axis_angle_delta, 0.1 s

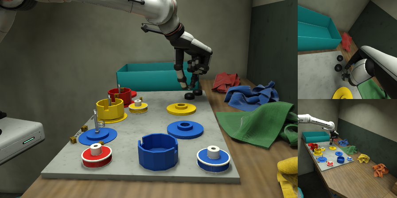R 693 418 884, 1 1 -100, 54 84 1, 8, tips 21 44 177, 22 84 178, 10 63 92, -14 60 82, -31 58 74. Base. Camera 898 -397 1095, -40 87 -30, 92 40 -5

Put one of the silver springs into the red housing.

position: -4.2 -1.7 1.5; rotation: -0.54 0.82 0.21 0.6; gripper: 0.0; thumb: 0.0 0.7 -0.2; index: 0.1 -0.7 -0.2; middle: 0.0 0.0 0.0; ring: 0.0 0.0 0.0; little: 0.0 0.0 0.0
base: 0.0 0.0 0.0
